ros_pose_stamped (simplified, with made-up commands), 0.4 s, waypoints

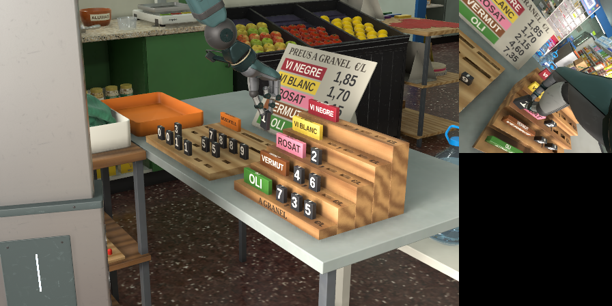R 181 -549 978, -5 -8 -100, 28 -96 6, 2, tips 15 34 125, 16 56 126, 6 45 64. Base. Camera -1323 -152 1398, 93 -18 -33, -20 -98 -1
pose: {position: {x: 0.1815, y: -0.5485, z: 0.9783}, orientation: {x: 0.989, y: 0.143, z: -0.032, w: 0.036}}
gripper: {position: 0.0016}
thumb: {thumb_x: 0.0152, thumb_y: 0.0339, thumb_z: 0.1246}
index: {index_x: 0.0159, index_y: 0.0563, index_z: 0.1260}
middle: {middle_x: 0.0062, middle_y: 0.0448, middle_z: 0.0645}
base: {forward: 0.0000, left: 0.0000, turn_left: 0.000}

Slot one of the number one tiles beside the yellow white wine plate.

pose: {position: {x: 0.0942, y: -0.6366, z: 0.9879}, orientation: {x: 0.983, y: 0.144, z: -0.098, w: 0.052}}
gripper: {position: 0.0000}
thumb: {thumb_x: 0.0162, thumb_y: 0.0421, thumb_z: 0.1224}
index: {index_x: 0.0170, index_y: 0.0484, index_z: 0.1235}
middle: {middle_x: 0.0062, middle_y: 0.0448, middle_z: 0.0643}
